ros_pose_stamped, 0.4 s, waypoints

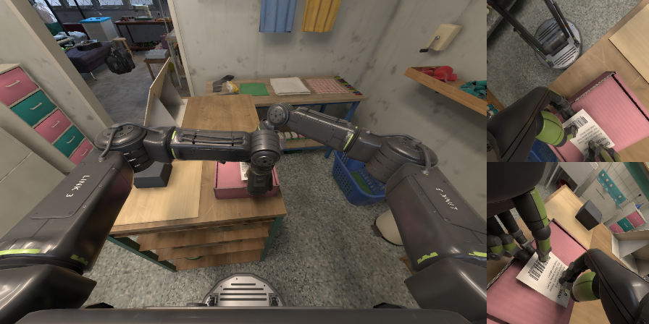R 524 -27 94, 8 -9 -99, -5 99 -10, 0, tips 14 42 124, 23 48 124, 6 49 125, -10 43 56, -22 42 51. L 437 -28 107, 74 3 -68, 67 3 74, 17, tips 15 -30 124, 24 -62 125, 7 -63 125, -10 -40 66, -21 -39 60. Base. Head 0 48. Camera 102 -1 563, 67 0 -75, 0 -100 0
right_pose: {position: {x: 0.5240, y: -0.0267, z: 0.0943}, orientation: {x: -0.028, y: 0.998, z: -0.048, w: 0.040}}
right_gripper: {position: 0.0000}
right_thumb: {thumb_x: 0.0143, thumb_y: 0.0425, thumb_z: 0.1237}
right_index: {index_x: 0.0232, index_y: 0.0480, index_z: 0.1243}
right_middle: {middle_x: 0.0063, middle_y: 0.0494, middle_z: 0.1249}
right_ring: {ring_x: -0.0100, ring_y: 0.0434, ring_z: 0.0562}
right_little: {little_x: -0.0223, little_y: 0.0419, little_z: 0.0506}
left_pose: {position: {x: 0.4368, y: -0.0285, z: 0.1071}, orientation: {x: 0.633, y: 0.661, z: 0.292, w: 0.278}}
left_gripper: {position: 0.0174}
left_thumb: {thumb_x: 0.0154, thumb_y: -0.0303, thumb_z: 0.1244}
left_index: {index_x: 0.0235, index_y: -0.0622, index_z: 0.1253}
left_middle: {middle_x: 0.0066, middle_y: -0.0633, middle_z: 0.1253}
left_ring: {ring_x: -0.0101, ring_y: -0.0399, ring_z: 0.0662}
left_little: {little_x: -0.0212, little_y: -0.0388, little_z: 0.0596}
base: {forward: 0.0000, left: 0.0000, turn_left: 0.000}
head: {pan: 0.000, tilt: 0.838}

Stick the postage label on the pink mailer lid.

right_pose: {position: {x: 0.5242, y: -0.0289, z: 0.0900}, orientation: {x: -0.029, y: 0.998, z: -0.050, w: 0.039}}
right_thumb: {thumb_x: 0.0162, thumb_y: 0.0554, thumb_z: 0.1189}
right_index: {index_x: 0.0219, index_y: 0.0438, index_z: 0.1225}
right_middle: {middle_x: 0.0057, middle_y: 0.0442, middle_z: 0.1221}
right_ring: {ring_x: -0.0100, ring_y: 0.0434, ring_z: 0.0552}
right_little: {little_x: -0.0218, little_y: 0.0419, little_z: 0.0513}
left_pose: {position: {x: 0.3986, y: -0.0152, z: 0.1269}, orientation: {x: 0.633, y: 0.661, z: 0.292, w: 0.277}}
left_thumb: {thumb_x: 0.0154, thumb_y: -0.0305, thumb_z: 0.1244}
left_index: {index_x: 0.0235, index_y: -0.0623, index_z: 0.1252}
left_middle: {middle_x: 0.0066, middle_y: -0.0640, middle_z: 0.1261}
left_ring: {ring_x: -0.0101, ring_y: -0.0399, ring_z: 0.0665}
left_little: {little_x: -0.0208, little_y: -0.0386, little_z: 0.0597}
